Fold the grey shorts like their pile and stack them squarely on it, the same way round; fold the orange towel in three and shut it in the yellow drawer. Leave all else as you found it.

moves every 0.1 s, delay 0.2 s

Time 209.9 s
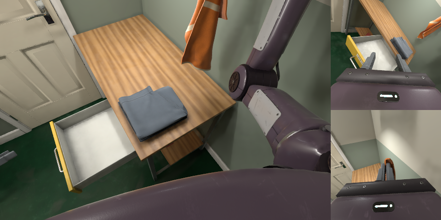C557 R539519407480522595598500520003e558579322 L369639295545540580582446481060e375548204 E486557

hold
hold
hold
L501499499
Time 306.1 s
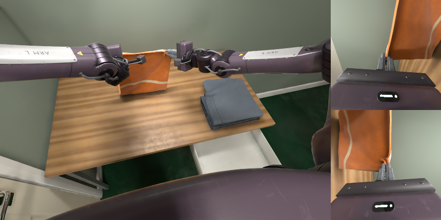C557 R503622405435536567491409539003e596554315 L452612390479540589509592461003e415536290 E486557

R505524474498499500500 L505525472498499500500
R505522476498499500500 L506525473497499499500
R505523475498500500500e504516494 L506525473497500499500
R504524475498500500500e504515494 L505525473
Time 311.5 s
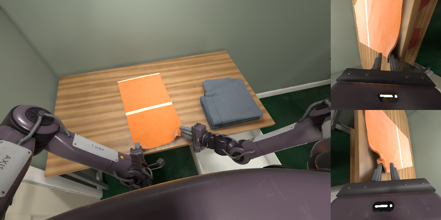C557 R520682339429548552486419557022e605582298 L469682317481558579514581444022e427581289 E486557

R511496488 L502497488
R512496487e510497490 L502497486500500500503
R512496487e510497489 L502496487
R510496489 L502496488
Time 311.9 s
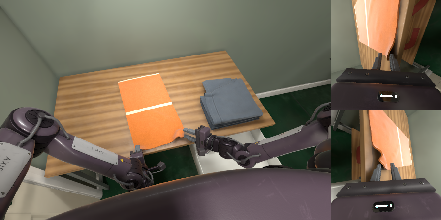C557 R525681335429548552486419557026e608581296 L470681314481558579514581444022e426582288 E486557

R508495492500500500503 L501496490
R506495494500500500504 L501496493500500500505
R504495497499502498500 L500496496498500499500
R503495499497504495500 L499497497496500499503
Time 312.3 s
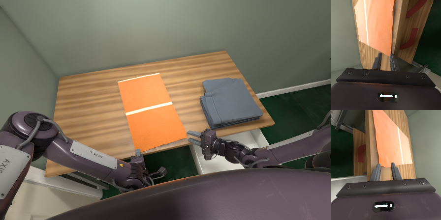C557 R529679331429548552486419557029e612579293 L471680309481558579514581443025e425584287 E486557

R502494499495505494500 L498495499495500499500
R501493499495505494504 L497494500494500498500
R502492500495505493500 L497493500493500498500
R502491500495506493500 L496492501493500498505
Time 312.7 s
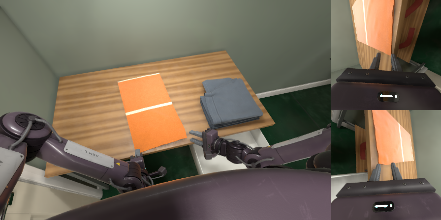C557 R531677330435554553485422561030e614575291 L471678308481563576514578439030e421583286 E486557

R501489500495506494500 L495491502494500498500
R502489501495505494504 L495491502494500499500
R502488502495505494500 L494489504494500499500
R501487501495506494500 L493488505494500498505
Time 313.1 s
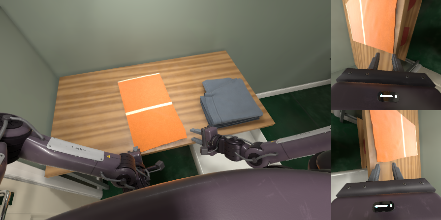C557 R532674330446565554483429568034e617570290 L470675309484571569517571432035e413580283 E486557

R501487502495506493500 L493488506494500498500
R500486503495505493505 L493488506494500498500
R500485504495505494500 L492486507494500498500
R500484504494505494500 L491485510494500499505
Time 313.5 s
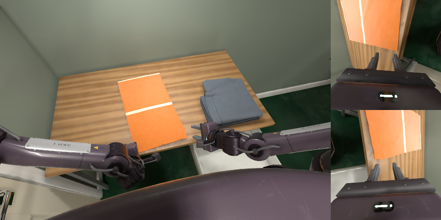C557 R533668332457574552482436575038e619565289 L467670311485577562518563425040e404579278 E486557

R500484505494506494500 L491485511494500499500
R500483506495506493500 L490485512494500499500e494495497
R500487505497504495500 L492489508496500499500
L496495503
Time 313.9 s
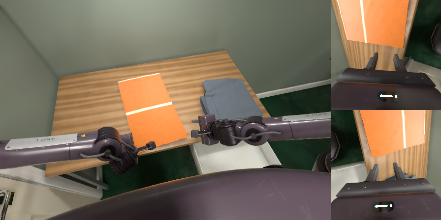C557 R534662334468581549483444582043e620562289 L464664316487583554520555419045e398580272 E486557

hold
hold
hold
hold
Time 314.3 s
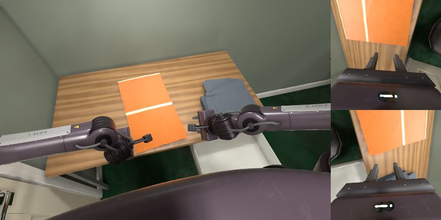C557 R534658335474584548484447584043e620561290 L462661318488585551520552417045e396578271 E486557

hold
hold
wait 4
R492504509497499498503 L499503509496499499500
R484509519494499496505 L498506518493498498503
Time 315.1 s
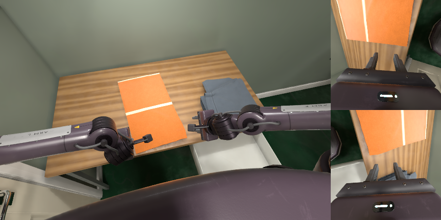C557 R534659336474584548484447584043e620561290 L462661318488585551520552417045e396578271 E486557

R482510524493499494500 L497508522492498497500
R483509523493499494500e471507534 L497508521492499497504
R484509519493498495500e471505530 L498507518493499498500
R486509517493498495500e468506527 L498507516493498498500
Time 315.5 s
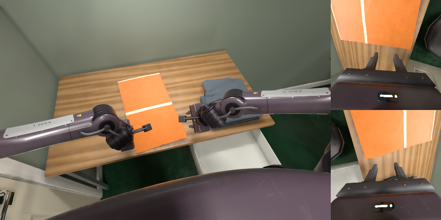C557 R528662344478589540479456587048e612564300 L461664326490590542524543413045e399578273 E486557

R487509515493499495500 L499507516493498498500
R488509516493499495504 L499508515493499498503
R489510515493499495500 L499508514493499497500
R489510514493499495505 L498508513493498497500
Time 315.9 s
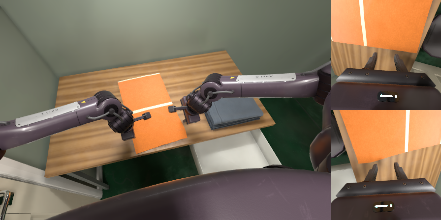C557 R522666351484594531475466591048e599567311 L461667333492594532527533410049e403578277 E486557

R490509512493498494500 L498509511493498498500
R492509510494498494506 L499509510493499498503
R494509508494499495500 L499508509492499498500
R495510507493499496500 L499508507493498498500
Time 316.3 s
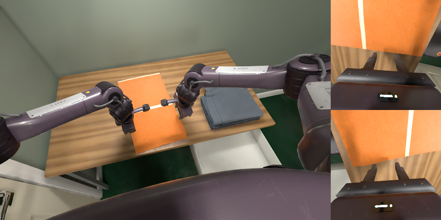C557 R517672358492598518470480593055e586569318 L460672340495598520530520407055e409579280 E486557

R495510507494499497500 L499509507495499498500
R496509506496500498500 L499510507496500499500
R497510505497500499500 L499510506496500499500
R497510505497500499500 L499510504496500499500
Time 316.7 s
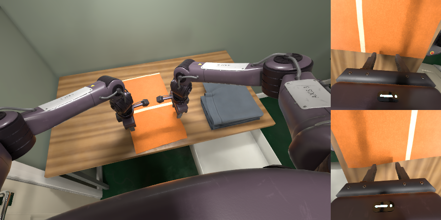C557 R515677362498600509468491594055e574571322 L460677344498600510532510406055e415580284 E486557

R497510504497500499500 L499510504497500499500
R497510503497500499500 L499510504497500499500
R498510502496500499500 L498511503496500500500
R499509501497500499500 L499510501497500500500
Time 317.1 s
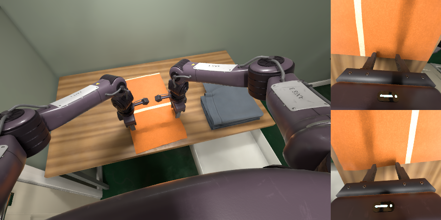C557 R514682364499600504468496595055e566574322 L460682346499600504532504405055e423581286 E486557

R500505500 L500505500
R500501499499500500500 L499500499500500500500
hold
hold
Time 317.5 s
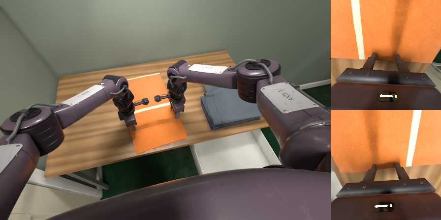C557 R513685365500600500468500595055e560577322 L459685348500600500532500405055e430582288 E486557

hold
hold
R501498498 L500499498
L501498498
hold
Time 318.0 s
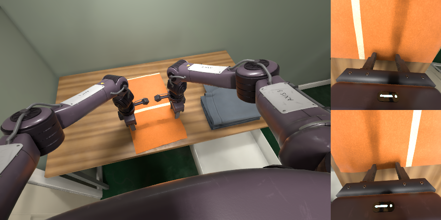C557 R513685365500600499468501595055e559577322 L459685348500600500532500405055e430582288 E486557

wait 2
L499500498
R500501498 L499501498
R500502498 L500502498
R500502498 L500502498
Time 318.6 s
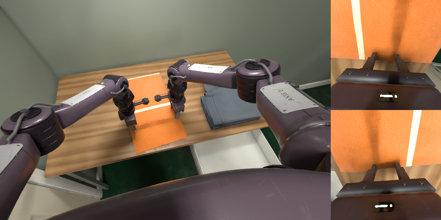C557 R513685365500600499468501595055e560577322 L459685348500600500532500405055e430582288 E486557

R500502499
R500502499 L499500497
R500502498 L499500497
R500502498 L499501498
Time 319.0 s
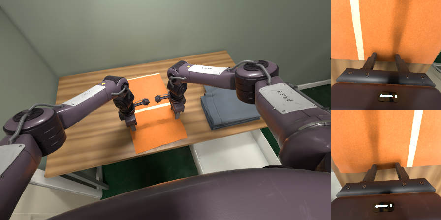C557 R513686365500600499468501595055e559577322 L460686348500600500532500405055e431583288 E486557

R500501498
R500502498 L500500498
L500500498
L500500498
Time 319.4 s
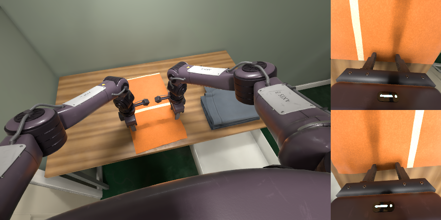C557 R513687365500600499468501595055e559578322 L459687348500600500532500405055e431583288 E486557

L500501498
hold
hold
hold
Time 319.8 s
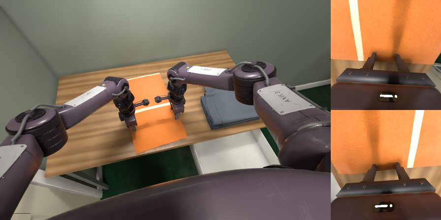C557 R513688366500600499468500595055e558578322 L459687348500600500532500405055e432583288 E486557

hold
R500502498 L500501498
R500502498500500500494 L500501498500500499493
hold
R500502498500500500494
L500501498500500500504
R500501498500500500497 L500501498500500500497
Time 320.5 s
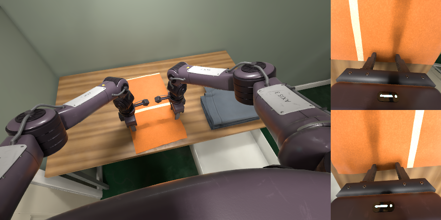C557 R513688366500600500468500595051e558578322 L459687348500600500532500405055e431583288 E486557

L500501498500500500490
R500502498 L500501498500500500490
R500502498500500500496 L500501498500500500504
L499501498500500500509
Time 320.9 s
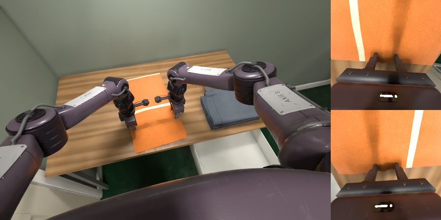C557 R513688366500600500468500595049e558578322 L460687348500600500532500405040e431583288 E486557

R501502497500500499503
hold
hold
R500503497500500500494 L499502498500500500494
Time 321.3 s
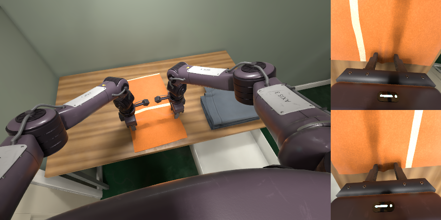C557 R513688366500600500468500595045e558578322 L460687348500600500532500405048e431583288 E486557

hold
R501502498 L499501498500499500497
hold
hold
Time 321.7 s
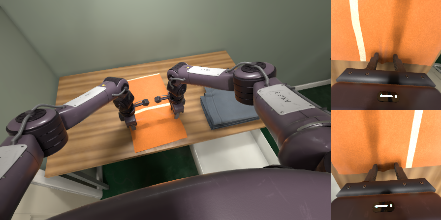C557 R513688366500600500468500595048e558578322 L459688348500600500532500405042e432583289 E486557

R501503497500500500497
hold
R500502497
R500502497499500499495 L499502498500500500495
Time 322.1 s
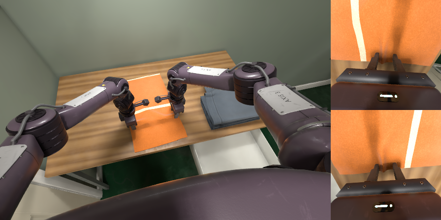C557 R513688366500600500468500595040e559578322 L460687348500600500532500405039e432583288 E486557

hold
R501503498500500500497
L499501498
R501502498
